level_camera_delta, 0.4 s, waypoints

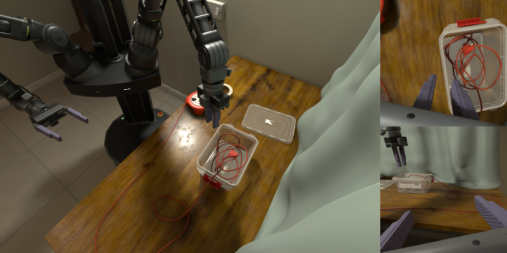R -461 584 423, 89 12 -44, -41 -23 -88, 110. L 84 549 428, 8 99 -11, 58 -14 -80, 28. Camera 742, 0 80 59, 100 0 0

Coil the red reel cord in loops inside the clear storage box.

R500500500500500500500 L440517395501551496512
